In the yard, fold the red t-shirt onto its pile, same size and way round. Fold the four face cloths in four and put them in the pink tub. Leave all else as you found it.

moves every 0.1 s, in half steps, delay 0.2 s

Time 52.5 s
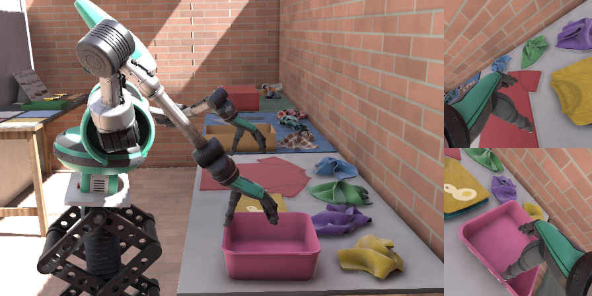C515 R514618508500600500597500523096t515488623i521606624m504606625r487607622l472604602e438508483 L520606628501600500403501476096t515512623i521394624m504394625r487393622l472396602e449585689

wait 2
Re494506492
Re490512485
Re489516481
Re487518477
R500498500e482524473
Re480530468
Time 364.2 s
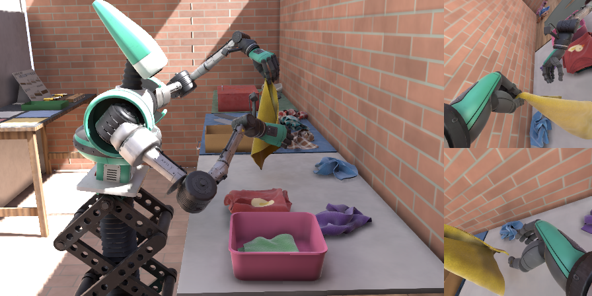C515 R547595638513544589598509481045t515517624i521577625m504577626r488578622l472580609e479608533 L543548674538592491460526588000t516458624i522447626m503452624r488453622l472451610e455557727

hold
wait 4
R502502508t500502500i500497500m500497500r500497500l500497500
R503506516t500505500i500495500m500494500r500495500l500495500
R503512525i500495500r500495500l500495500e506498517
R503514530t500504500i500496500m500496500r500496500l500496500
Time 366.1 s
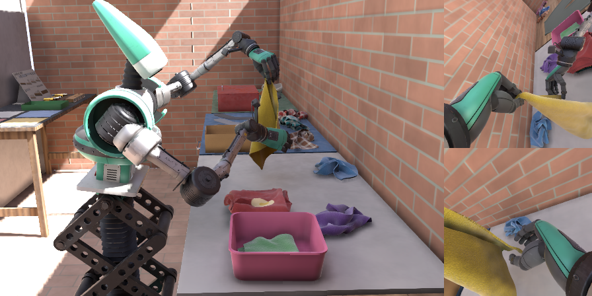C515 R550604656513544589598509482032t515523624i521570625m504570625r488571622l473573609e481609547 L543548674538592491459526588000t516458624i522447626m503452624r488453622l472451610e455557727

R502502508
R499500503
hold
hold
Rt500502500i500497500m500498500r500497500l500497500
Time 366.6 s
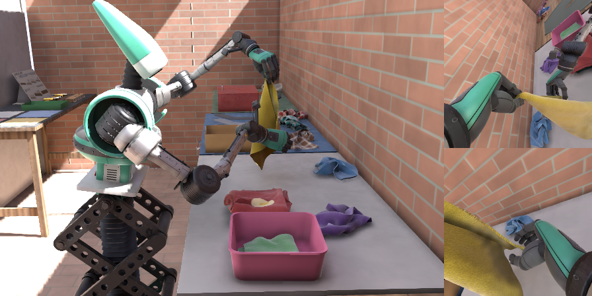C515 R551605659513544589598509481032t515523624i521570625m504570625r488571622l473573609e481609551 L543548674538592491460526588000t516458624i522447626m503452624r488453622l472451610e455557727

Rt500504500i500495500m500495500r500495500l500495500
Rr500495500l500495500
Rt500504500i500495500m500495500r500494500l500495500
Rt500503500i500495500m500495500r500494500l500495500
Rt500503500i500495500m500495500r500494500l500495500
Rt500503500i500495500m500495500r500494500l500495500
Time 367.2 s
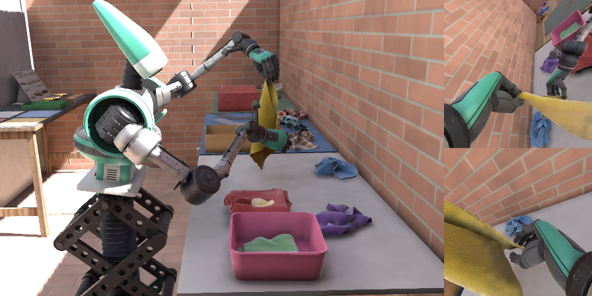C515 R551606659513544589598509481022t515527624i521564625m504564625r488564622l473567609e480610551 L543548674538592491460526588000t516458624i522447626m503452624r488453622l472451610e455557727

Rt500504500i500495500m500495500r500494500l500495500
Ri500495500m500495500r500494500l500495500
Rt499504500i500495500m500495500r500494500l500495500
Rt499504500i500494500m500495500r500494500l500495500
Rt500504500i500494500m500495500r500494500l500495500
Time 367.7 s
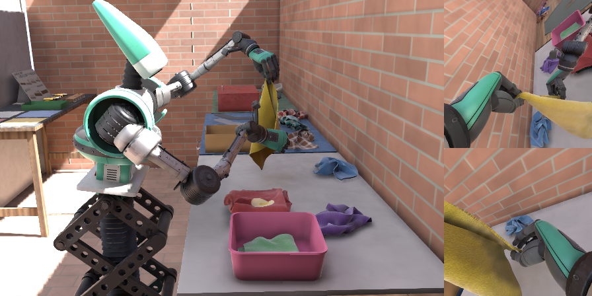C515 R551606659513544589598509481009t516532624i521556626m504556625r488555622l473559609e480610551 L543548674538592491460526588000t516458624i522447626m503452624r488453622l472451610e455557727

Rt500504500i500494499m500495500r500495499l500495500
Rt500505500i500494498m500495500l500495500
Rt500507500m500494500l500496500
Rt501509497i500495498m500496498
Rt502524491i498486495m500492496
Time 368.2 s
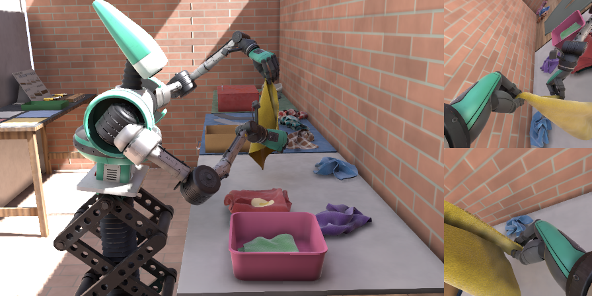C515 R551606659513544589598509481002t515534625i521551626m504551627r488547621l472551609e480610551 L543548674538592491460526588000t516458624i522447626m503452624r488453622l472451610e455557727

Rt504537482i497479490m501489493
Rt505541479i497477489m501488493
hold
hold
hold
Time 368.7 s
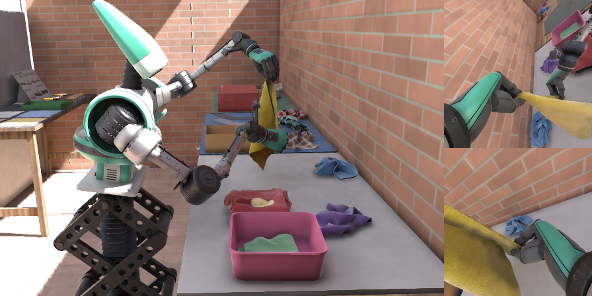C515 R551605659513544589598509481000t516535625i522549625m507550626r488547621l472549609e480610551 L543548674538592491460526588000t516458624i522447626m503452624r488453622l472451610e455557727

R500498500
R501492493495498498500e513484489 L501496506498502501500
R500484487488494499500e519474484 L502494513496502500500
R501476479481492498500 L502492519494502501500
R502470477479492497500 L502490523493504503500
